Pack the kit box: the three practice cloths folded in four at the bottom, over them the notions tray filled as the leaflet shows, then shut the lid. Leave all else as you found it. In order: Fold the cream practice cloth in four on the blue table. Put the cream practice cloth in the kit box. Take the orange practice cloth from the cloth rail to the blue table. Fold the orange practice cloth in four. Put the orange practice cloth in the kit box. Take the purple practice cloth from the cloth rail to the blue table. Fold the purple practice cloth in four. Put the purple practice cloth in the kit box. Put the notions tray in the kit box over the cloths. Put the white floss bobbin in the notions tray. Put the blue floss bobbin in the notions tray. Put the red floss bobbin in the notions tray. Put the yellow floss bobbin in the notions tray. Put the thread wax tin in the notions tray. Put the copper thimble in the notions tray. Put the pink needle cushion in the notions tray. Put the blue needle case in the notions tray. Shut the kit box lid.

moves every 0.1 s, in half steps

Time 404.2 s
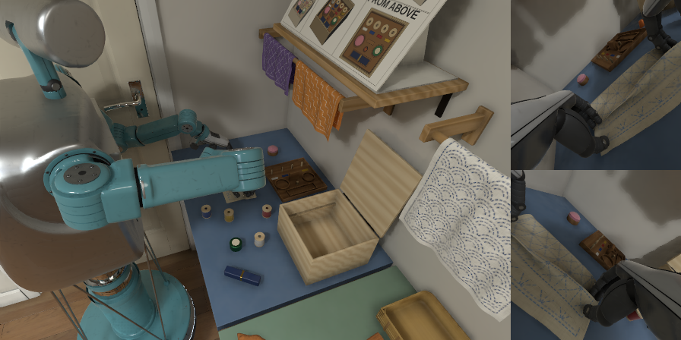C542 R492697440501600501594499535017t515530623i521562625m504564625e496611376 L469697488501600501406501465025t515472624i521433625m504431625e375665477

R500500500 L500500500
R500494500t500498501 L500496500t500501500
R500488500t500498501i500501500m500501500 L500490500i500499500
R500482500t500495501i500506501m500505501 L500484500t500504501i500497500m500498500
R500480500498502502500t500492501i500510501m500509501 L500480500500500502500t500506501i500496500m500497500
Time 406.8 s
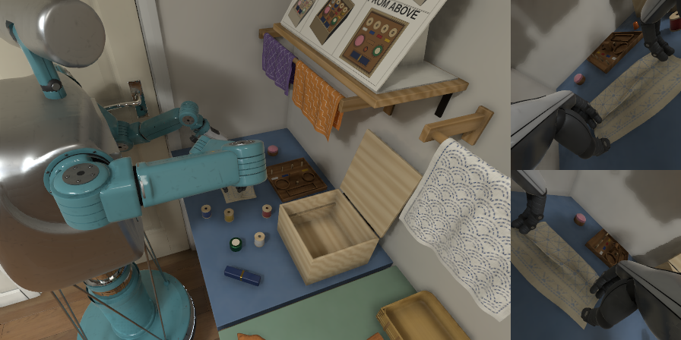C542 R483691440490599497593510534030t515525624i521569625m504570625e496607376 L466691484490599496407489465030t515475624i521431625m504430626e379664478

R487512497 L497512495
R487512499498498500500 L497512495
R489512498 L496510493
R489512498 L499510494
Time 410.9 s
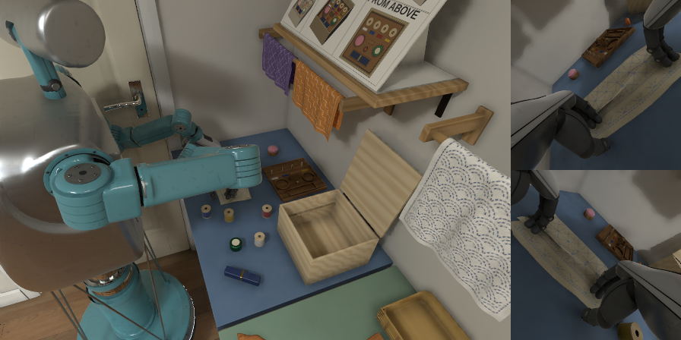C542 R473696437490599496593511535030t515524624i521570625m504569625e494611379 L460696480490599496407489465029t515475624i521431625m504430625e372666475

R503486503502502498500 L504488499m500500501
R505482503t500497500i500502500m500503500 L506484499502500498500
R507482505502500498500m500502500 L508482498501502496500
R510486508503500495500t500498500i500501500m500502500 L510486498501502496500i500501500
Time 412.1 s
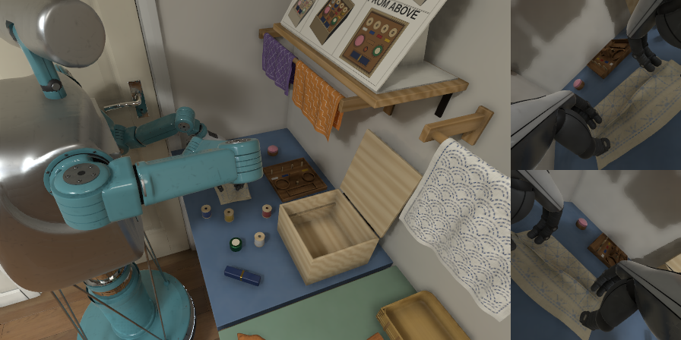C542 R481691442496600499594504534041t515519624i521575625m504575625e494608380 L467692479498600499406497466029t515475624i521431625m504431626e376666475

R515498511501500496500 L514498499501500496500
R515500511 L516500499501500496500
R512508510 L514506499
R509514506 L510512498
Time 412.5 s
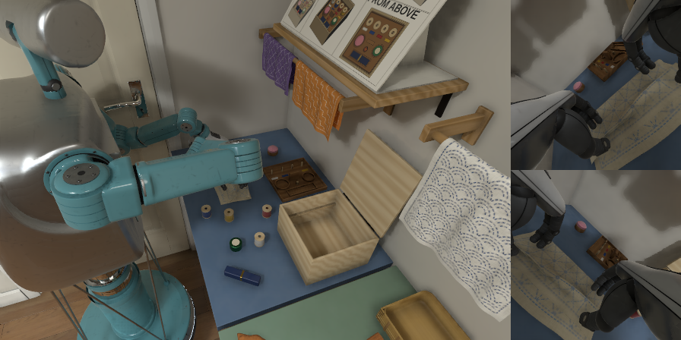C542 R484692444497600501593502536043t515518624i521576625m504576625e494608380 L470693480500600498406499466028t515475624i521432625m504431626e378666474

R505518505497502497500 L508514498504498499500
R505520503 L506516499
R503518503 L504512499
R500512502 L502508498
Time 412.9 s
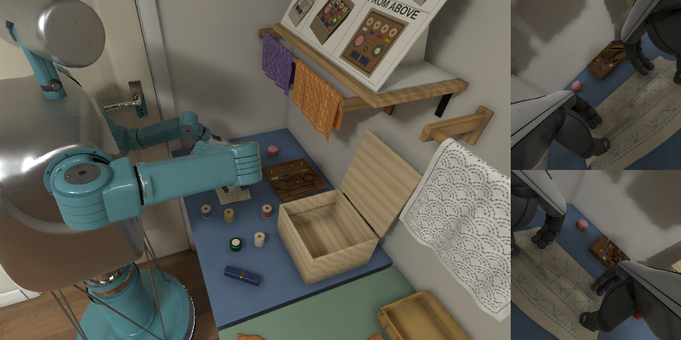C542 R485695445498600502593502536044t515518624i521576625m504576625e494610380 L471696480501600499406501466028t515475624i521432625m504431626e377666474

L502504498
R498504500
hold
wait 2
L500502498
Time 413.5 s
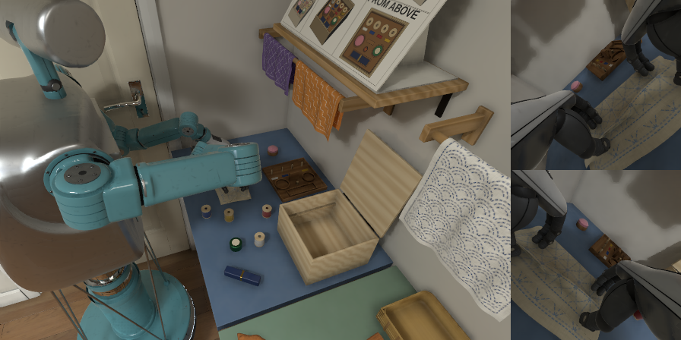C542 R485696445498600502593502536044t515518624i521576625m504576625e494611380 L471696480502600499406501467028t515475624i521432625m504431626e377666474

R498504502 L500506498
R498506502 L500508498
R498506502 L500508500
R498506500 L500510500
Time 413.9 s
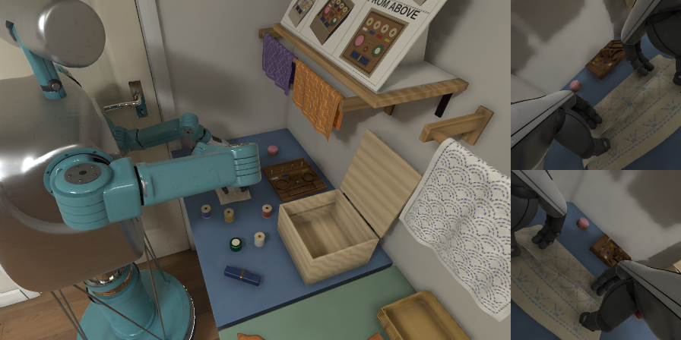C542 R485697445498600501593501536044t515518624i521576625m504576625e493611380 L471697480502600498406501467028t515475624i521432625m504432625e377666473

R498506500 L500510498
R498508500 L500512498t500499500
Lm501499500
R500508500495504497500
L498510498t501499501
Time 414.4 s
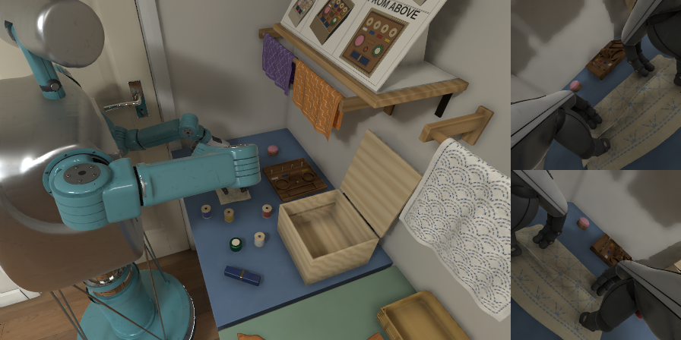C542 R485697445498600502593501536043t515518624i521576625m504576625e493612380 L472697480502600499406501467028t515475624i521432625m505432625e377666473

hold
Lt501497500i500502500m500501500
Lt501493498i500505499m500504499
Lt501493498i500505499
Lt500496500i500502500
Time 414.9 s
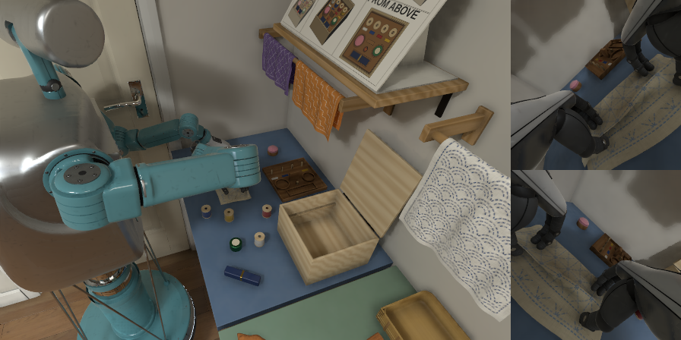C542 R485697445498600502593501536043t515518624i521576625m504576625e493612380 L471697480502600499406501467020t515470623i521436624m505434624e377666473

Rm500501501 Lt500500501m499500500
Lt500502501
L500508500m500500501
hold
Ri501501500
Rm500502501
R500504498 L498506500
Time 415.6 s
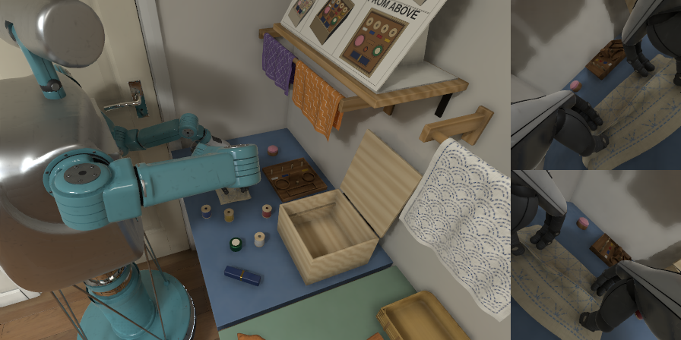C542 R485697445498600502593501536043t515518624i522576625m504576625e493612380 L472697480502600499406501467019t516470624i521436625m504435625e377666473

R499502496493504497500 L497504503503496505500
R501502494 L495502505505494505500
R501500494493504495500i499500500m500502501 L495500507
R501498494 L497498507
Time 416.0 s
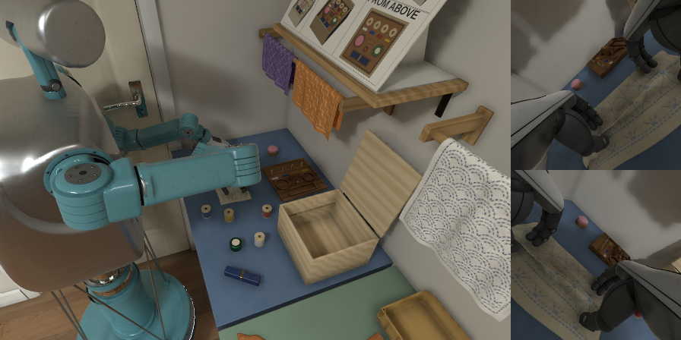C542 R485697444499600500594501535044t515518624i522577625m504577626e493611380 L471697481501600500406501466020t516470624i521436625m504435625e377666473

R501498494m500501500 L497498505503496503500
Rm500499499 L498498502
R502500498498502498500 L500498502
R500500500 Lt500503500i500496500m500497500
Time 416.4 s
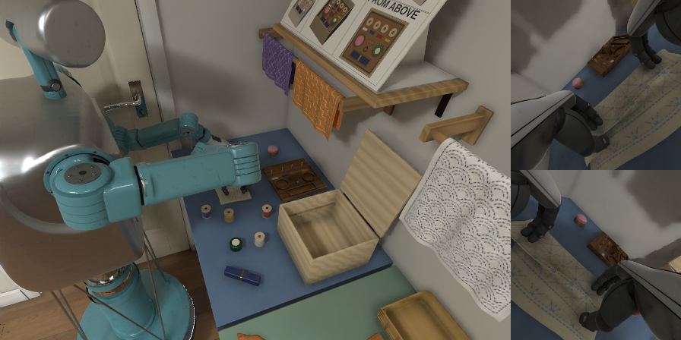C542 R485697443500600498594501534044t515518624i521577625m504577625e493611381 L470697481500600501407500464020t516471624i521436625m504435625e377666474

Rm500499500 Lt500504500
Lm500497500
hold
R500502500 L500502500
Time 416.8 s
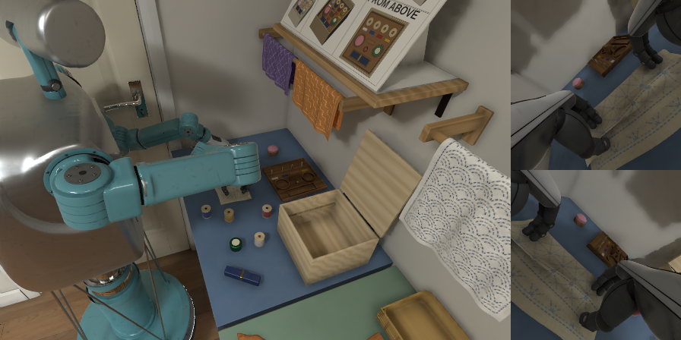C542 R485697443499600498594501534044t515518624i521577625m504576625e493611381 L470697481500600501407500464028t515475624i521432625m504432625e377666474

R500506500 L500506500
R500508500 L500508500
R500508500 L500508498
R500508500 L500512498
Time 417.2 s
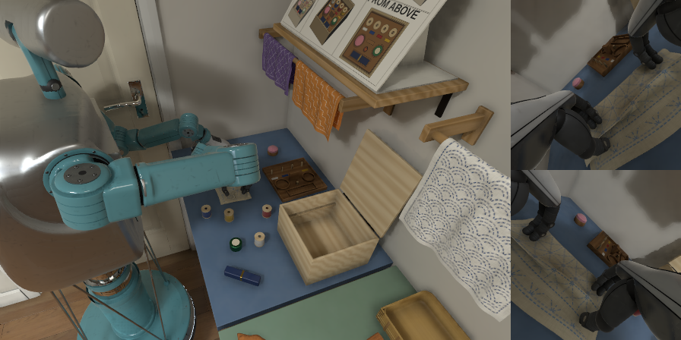C542 R485697443500600499594500534044t515517624i521576625m504576625e493612381 L471697482500600501407501464027t515475624i521433625m504432625e377666473

Lt500500501i500499501
R498508500m500501500 L498510500
Li500498501
Ri501500500
Rt501500501
Rm500501501 L500510500
Ri500500501 Li500498500
hold
Rt502499500 Li500497500
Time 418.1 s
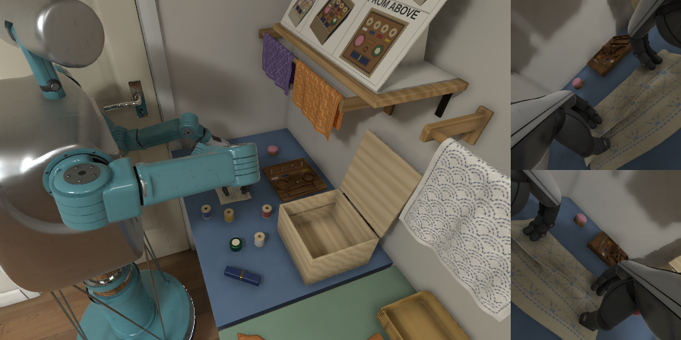C542 R485697443500600499594500534044t515517625i521576626m504576625e493612381 L471697481500600501406500465028t515475625i521431625m504431625e377666474

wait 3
R500510498i500501500
R499508496 L498508502i501500500
L497508503t501501499
R501508494 L497508505
Rt500499499i500502499m500503500 Lt501502499m500499500
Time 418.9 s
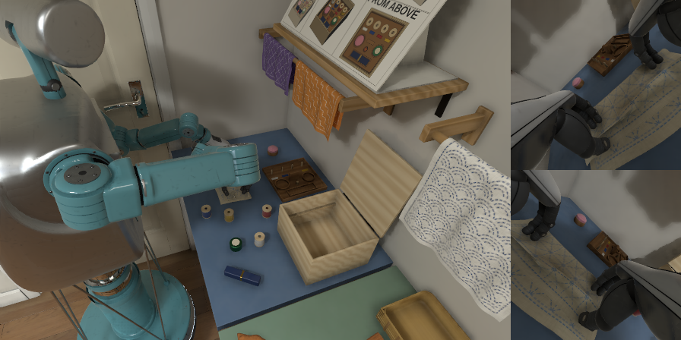C542 R485697443500600499594500534044t516517625i521576626m504576625e493612381 L470697482500600501407500464029t515475624i522431625m504431625e377666474

R499508494t500498499 L497510503t501502500
Rt499497500i500503500m499504500 L494510501t500503501i499498501m500497501
R497508497t499496500i500503500 Lt500503501i499497501
Rt499495500i500504500m499505500 L494510501t500505501i499496501m499496501
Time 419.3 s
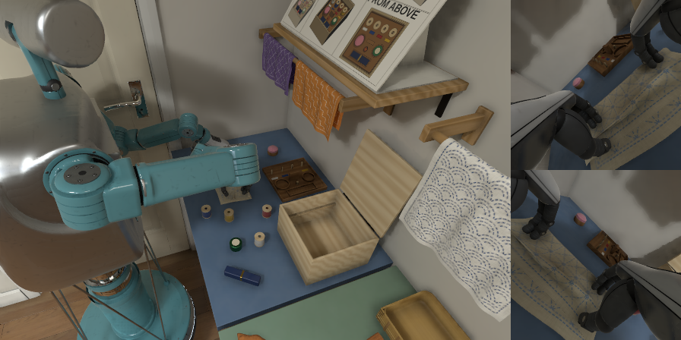C542 R485697442501600498594500534047t516516624i521579625m504579625e493612381 L470697482501600501407501464032t516477624i522430626m504430625e377666473

R497508497t499495500 L494510501i499496500m499496500
R497508497t499494500i500504500m500505500 L492510502t500505500i499495500m500495500
R497508497t499494501m500504501 Lt500505500
R497508497t499494501i500504501m501504501 L494510501t499506500i500495500m500496500
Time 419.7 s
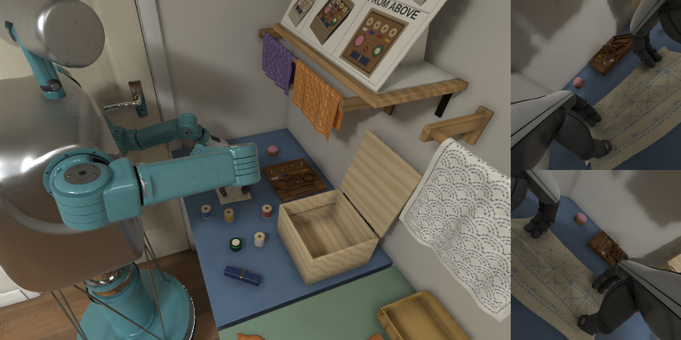C542 R485698442500600498594500533055t515513624i521582625m504583625e493612381 L470697482500600501407501464038t516480624i521426626m504426625e376666474

R497508497t499494501i500504501 L494512501t499505500
R497508497t499493500i500504500m501504501 L494510501t499506500i500495500m500496500
R497508497i500503500 L494510501
R497508497t500494500i500504500m500504501 L494512501t499506501i500495500m500497500
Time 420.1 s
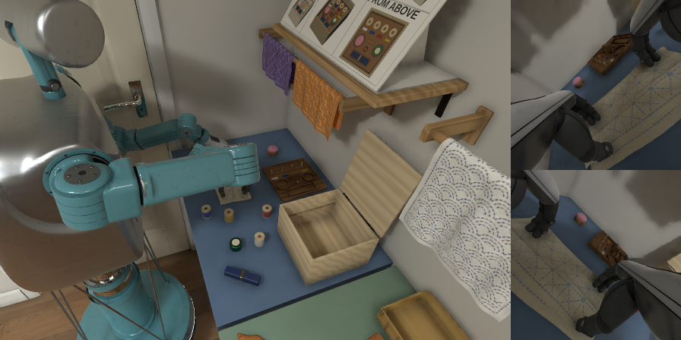C542 R484697442500600498594500533062t515508625i521586625m504585625e493612381 L469697481500600501407501464045t515483624i521423625m504422625e376666473

R497508497i500502500 L494510501
R497508497t499496500i500503500m500505501 L494510499t500506500i500495500m500497500
R497508497t500504500i500498500m500499500 Lm500499500
R495508497t500513500i500492500m500496500 L494510499t499508500i500497500m500499500
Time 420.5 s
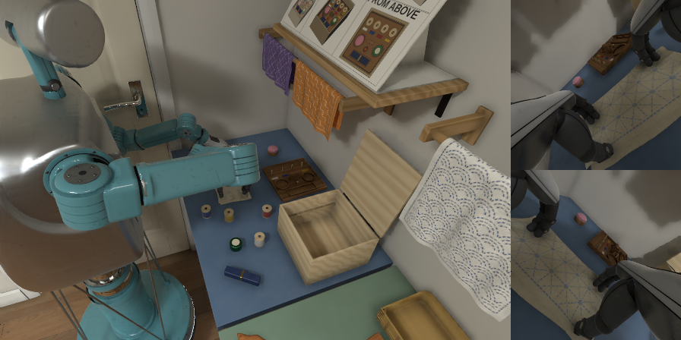C542 R484697442501600498594500533067t516505625i521588626m504586625e493612381 L468697481500600501407500464050t515485624i521419625m504420625e375666473

Rt500521498i499486499m500492499
R497508497t500517498i499491499m500494499 L494510499t499507500i500497500m500499500
R497508497t500503500i499500500m500501500
Rt499488501i500509501m500507501 Li500498500
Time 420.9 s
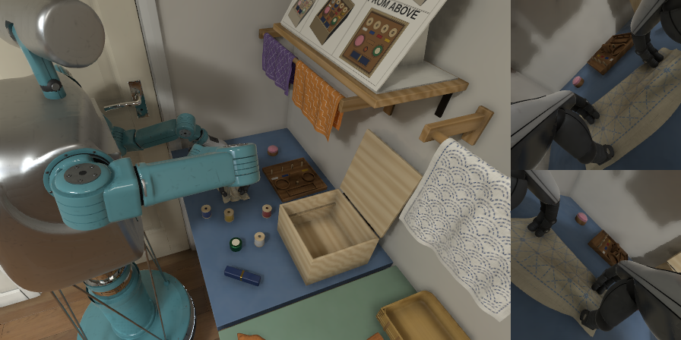C542 R483697442500600498594500533043t516521623i521578625m504580625e493612381 L468697481500600501407500464053t515487624i521418625m504419625e375667473

Rt499484501i501511501m500508501
R500510498t499484500i501510500m500507500 Lt500506501
Rt499488499i501507499m500505500 L496510501
R500508498t499492499m499504500 Li500499501
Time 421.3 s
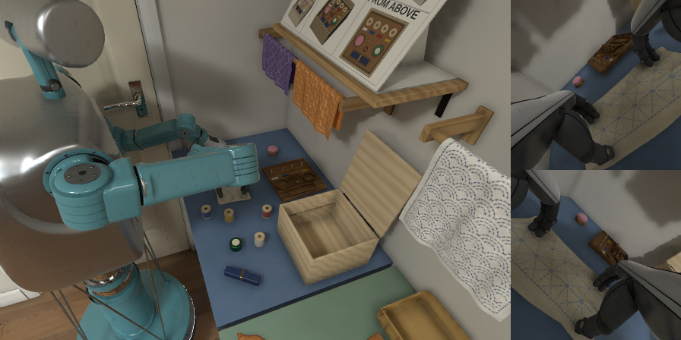C542 R483697442501600498594500533068t515505624i521589625m504588625e493612381 L468697481500600501407500464055t515488625i521418625m504419625e375666473

Lt500497500i500503500m500501500
Lt501487499i500509500m500504500
Rt500501501i500499501m500501501 Lt501477496i500515498m500507499
Rt500508501i500494501m500498501 Lt502475495i500516498m500508499
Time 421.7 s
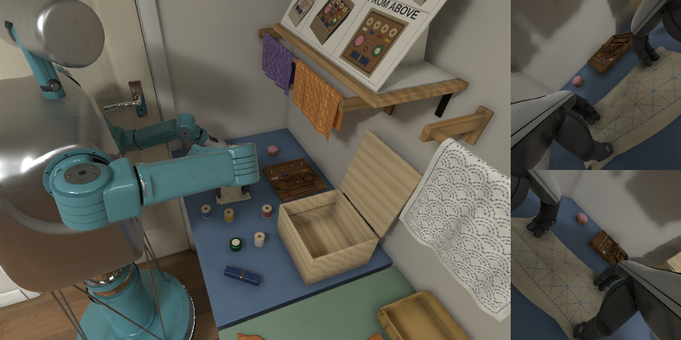C542 R482698442501600498594500533074t515501624i521590625m504589625e493612381 L468697481500600501407500464039t516478624i521425625m504423625e375667473

Rt501514501i500491501m500496501 Lt501486497i500510498m500507499
Rt501520500i499487500m500494500 Lt500498500i500504500m500505500
Rt501520499i499487499m500493499 Lt498521504i500486502m500492502
Rt501512499m500494500 Lt498522503i500481502m500487502
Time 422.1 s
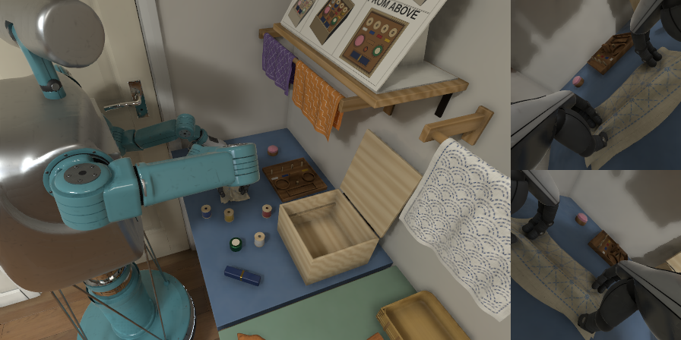C542 R483697442500600498594500534048t515518625i521578626m504582625e493612381 L468698481500600502407501464024t516470623i521432624m504428624e374667473

Rt501507499i500493499m500493500 Lt499518502i500480501m500486501
Rt500502499m500494500 Lt500512500i500487500m500491500
Rm500495500 Lt500510501
Rt500499500m500497500 Lt500510501i500497500
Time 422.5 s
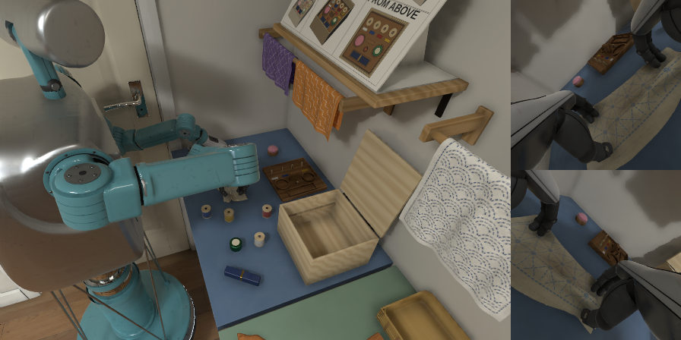C542 R483698442500600498594500533036t515523623i521573625m504575625e493612381 L468697481500600502407501464054t515484624i521413625m504416625e374667473

Rm500498500 Lt500510501i501500500m500498501
Rt500499501 Li500506500m500500501
Rt500498501 Lt500506500i500508500m500501501
Lm500501500
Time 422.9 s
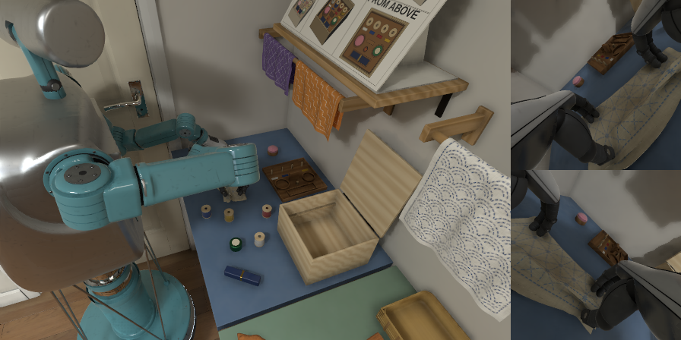C542 R483697442500600498594500533035t516523624i521572625m504573625e493612381 L468697481500600502407500464057t515489625i521416625m504416626e375666473

Rm500499501 Lm500501500
Ri500500501 Lt501503500m500501500
Li500502500m500501500
Ri500499500m500499500 Lt501502499m500501500
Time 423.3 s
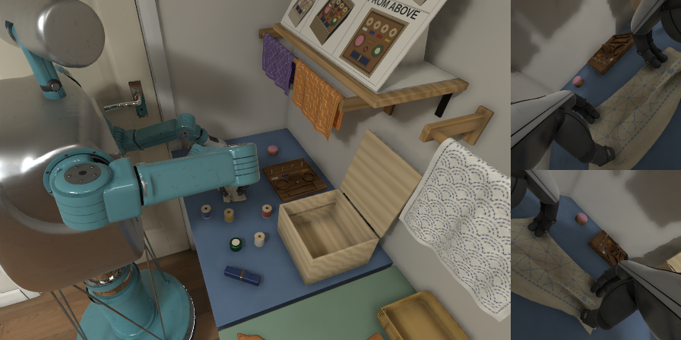C542 R483697442501600498594500533035t515522624i521571625m504572625e493612381 L468697481500600502407500464056t515490625i521419625m504418625e375666473

Rt500499500 Lt501501499
R497506497m500499500 L496508499t501500500m500501501
R499500496 L496502499
R499490496 L496494501498500502500t500499500m500502500
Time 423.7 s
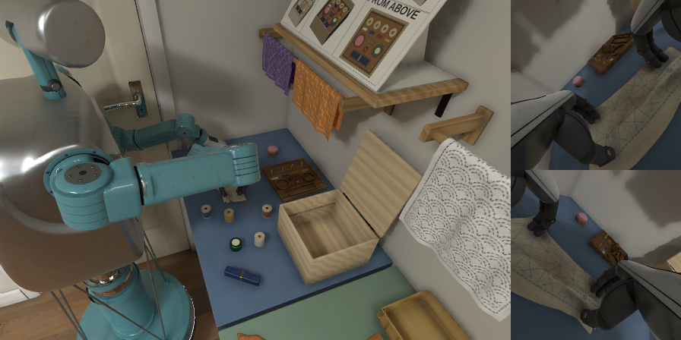C542 R483697441500600498594501533034t515522624i521571625m504571625e493612381 L467697481500600501407500464055t516490624i521420625m504419626e374667473

R502478498502498502500 L498482502498502502500t500498500
R502470500502496502500t500499500 L498472502498502500500t500497500m500501500
R502468500502494502500t500495501i501505501m500505501 L497468503i500499500
R500470500500490500500t500497500i500504500m500504500 L495470505500500498500m500499500
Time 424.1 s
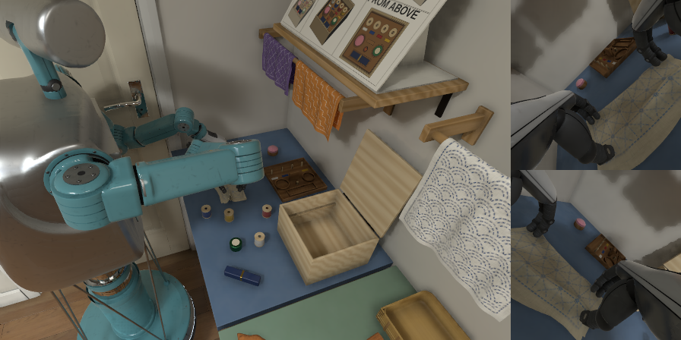C542 R483691441499600499593501537040t515519624i521574625m504574626e495608379 L467691482500600500406500465052t516487624i521420625m504420626e375666475

R500472500500488500500t500491500i500510500m500509500 L493470508501500496500
R498474500500488500500t500498500i500503500m500502500 L490472508501500496500
R498474500500488500500t500494500i500506500m500506500 L486474511501500496500
R496476501500488500500t500498500i500502500m500502500 L486474511
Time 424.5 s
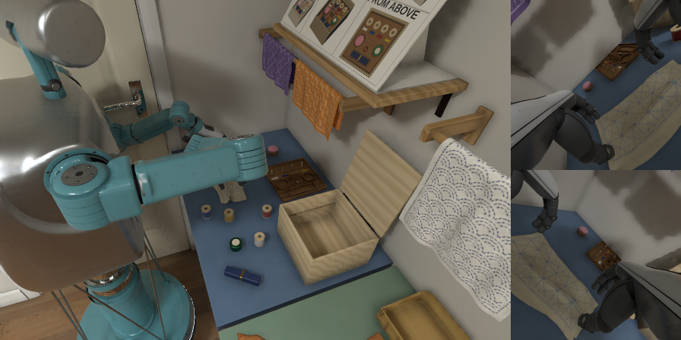C542 R483685441500600499589500545052t515514624i521580625m504580626e497603377 L465685484503600501406503465052t516487624i521420625m504419626e373665477

R496478501500488500500t500497500i500503500m500504500 L484476512502500498500
R497482503500488500500t500499500i501500500m500500499 L484476514501500496500
R497482503500488500500i500499500 L483478514501500496500
R497484503500490502500t500502500i500499500m500499500 L481478516502500498500
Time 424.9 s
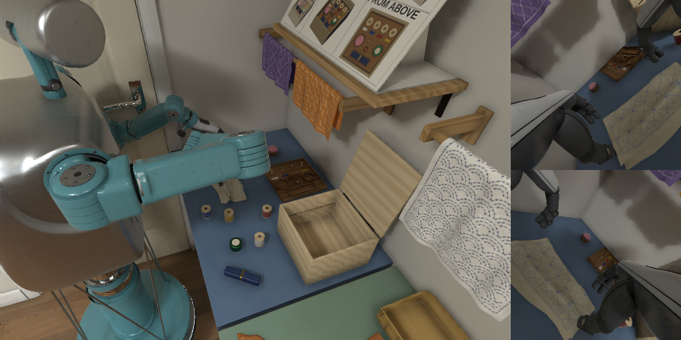C542 R482681441500600500585500553054t515512624i521581625m504581625e498600375 L462680486506600502407506465052t516487624i521420625m504419626e370664479

R497486503500490502500t500507500i500497500m500498500 L479480517502500498500
R495486505500492500500t500501500i500499500m500500501 L474484524
R495500505500500500500t500506500i500495500m500498500 L495502505500500500500
Rt501512498i500491499m500495499
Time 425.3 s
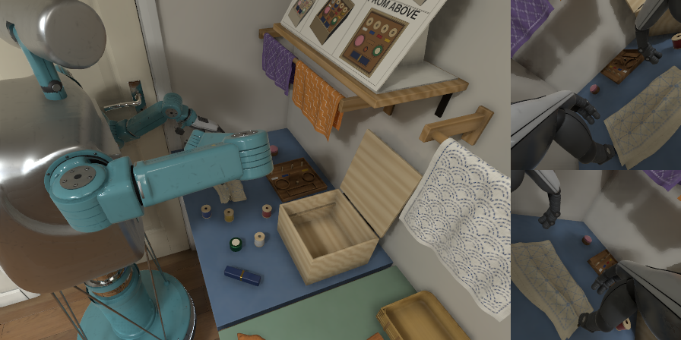C542 R482680441499600500584501555045t515518624i521577625m504579625e498598374 L461678485507600502406507466052t516487624i521420625m504419626e370664480

Rt501516497i499489498m500493498
Rm500495499
Ri500497500
Rt500502500 L497502505500500500500
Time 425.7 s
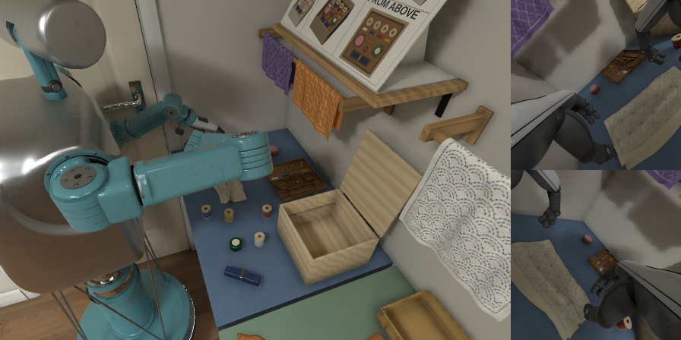C542 R482680441499600500584501555024t516531622i521568624m504573624e498598374 L461678485507600502406507466052t516487624i521420625m504419626e370664480

Le504506489
Le504510481
Le506510478
L502498498500500500500
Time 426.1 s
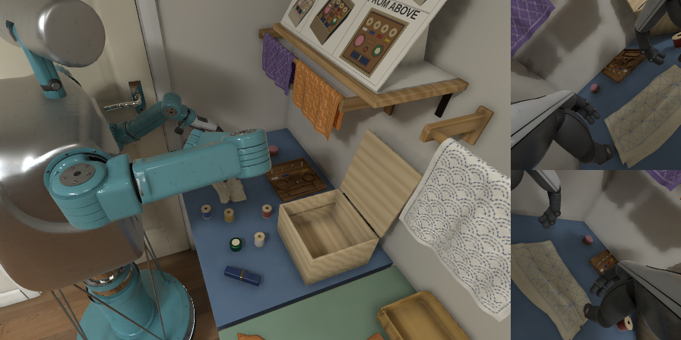C542 R481680442499600500584501555024t516532622i521568624m504573624e498598374 L461679486507600502406507466052t516487624i521420625m504419626e370665477

hold
hold
L500500500
Rt499489502i500505501m500500501
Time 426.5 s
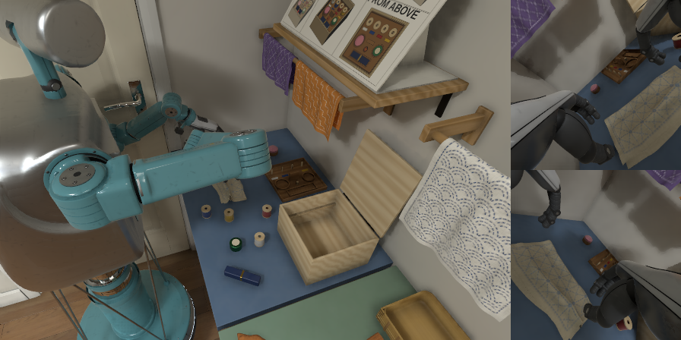C542 R481680442499600500584501555024t516531622i521568624m504573624e498598374 L461678486507600502406507465052t516487624i521420625m504419626e370666476

Rt499483502i500511501m500506501 L500500500
Rt499485502
hold
hold
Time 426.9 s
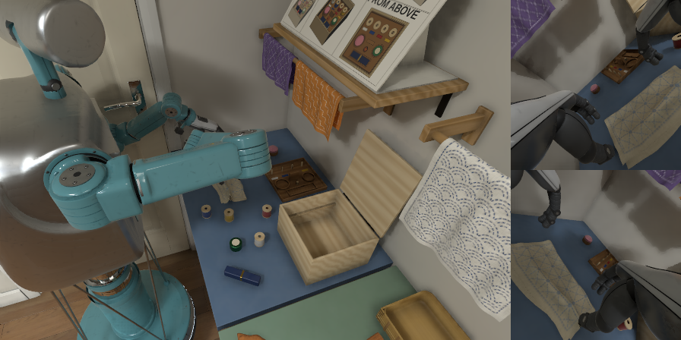C542 R481680442499600500584501555049t515515624i521579625m504579625e498598374 L461678486507600502406507465052t516487624i521420625m504419626e371666476

hold
B501497500
B503485500
B506471500
B508463501
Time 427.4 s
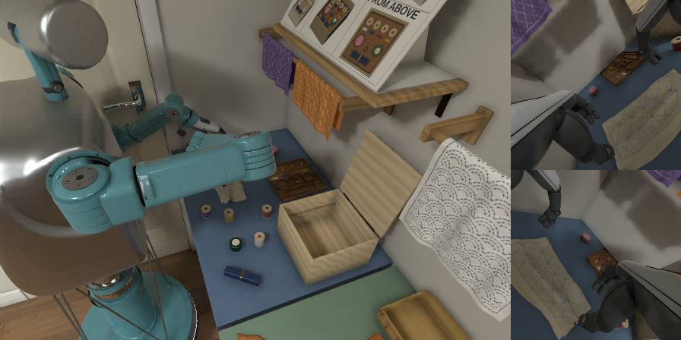C542 R485680438499600500584501555049t515515625i521579625m504579625e502598370 L465678482507600501406507465052t516487624i521420625m504419626e375666472

B507466501
B504479500
hold
hold
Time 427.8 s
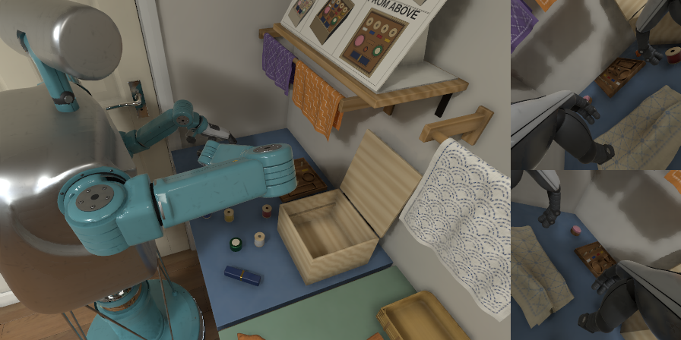C542 R493680430499600500584501555049t515515625i521579625m504579625e510598362 L473678474507600502406507465052t516487624i521420625m504419626e382666464

hold
hold
hold
hold
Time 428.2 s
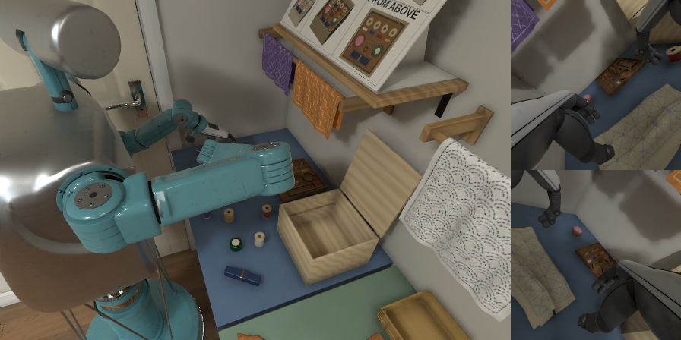C542 R492680431499600500584501555049t515515625i521579625m504579625e509598363 L472678475507600502406507465052t516487624i521420625m504419626e381666465

hold
R497502503500504500500t500501500i500499500m500499500 L501492504502498498500
R491504506500506500500 L500482508503496493500
R486506509500510498500 L499472515506496489500
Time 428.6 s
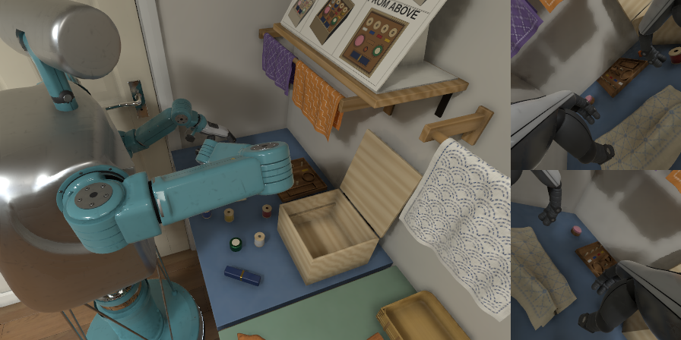C542 R492681431499600500585501553048t515515625i521578625m504578625e508599364 L472677475509600503407510464052t516487624i521420625m504419626e381666465

R484510512500512498500 L499466516507494486500
R484514512500514498500 L500464520507494486500
R484514512500514500500 L500464520505494487500
R486514511500512500500 L501464522507494484500
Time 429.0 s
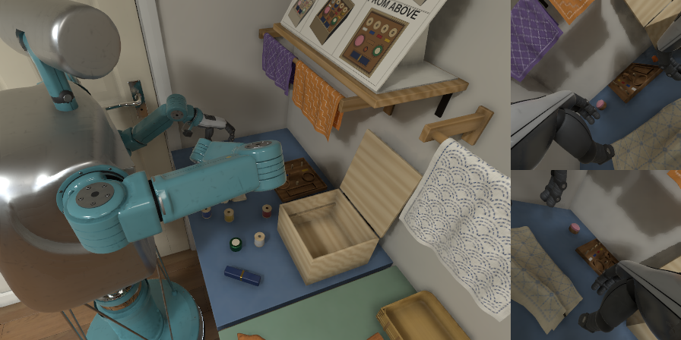C542 R488683433500600500590500545048t515516625i521578625m504578625e505602370 L472669480519598508410520461052t516487624i521420625m504419626e380665466

R486518509500510500500 L503464522509492484500
R488520509500508500500 L503466522510492481500
R490522510500506500500 L505468523510492481500
R490526510500504500500 L505470525510494481500
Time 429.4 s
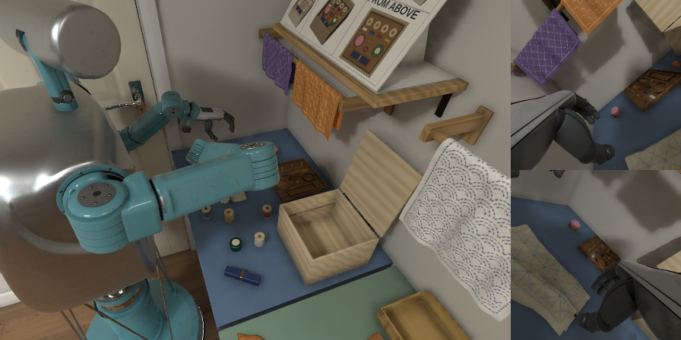C542 R486687436499600500592501539048t515516625i521578625m504578625e502606374 L473662485531594516416534458052t516487624i521420625m504419626e378665465

R490528510502504498500 L505470525510494481500
R490530508502504500500 L505470525510494481500
R491528508500504500500 L507470525508492482500
R493524508500504500500 L509478521507494484500
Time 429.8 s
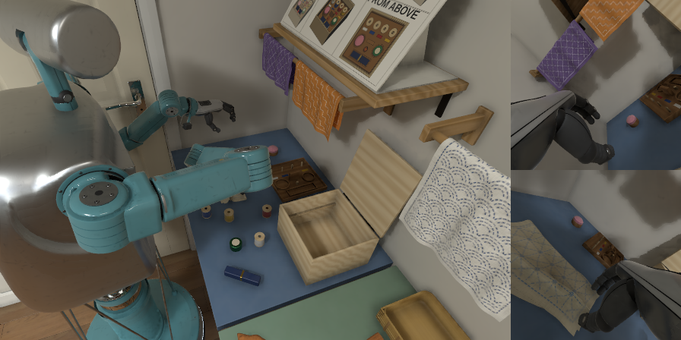C542 R484693437500600500593500536048t515516625i521578625m504578625e499611377 L475655491542588524423548457052t516487624i521420625m504419626e377666465

R497518505e492524502 L505486515506496489500
R498510502e497520497 L502492508
hold
R500500500
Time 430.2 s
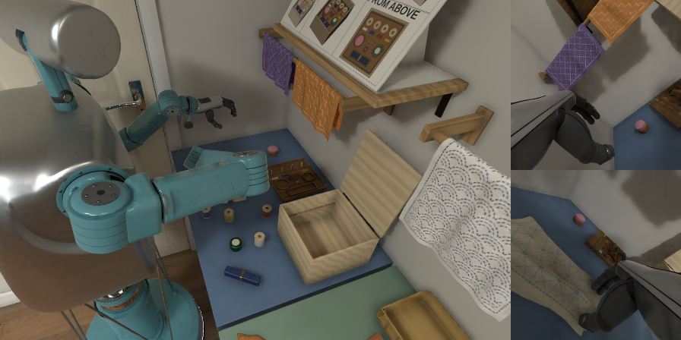C542 R483696438500600500594500535048t515516625i521578625m504578625e498614377 L476653493546585527427553457052t516487624i521420625m504419626e376666464

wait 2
R500502500
hold
R500504500
R500506500
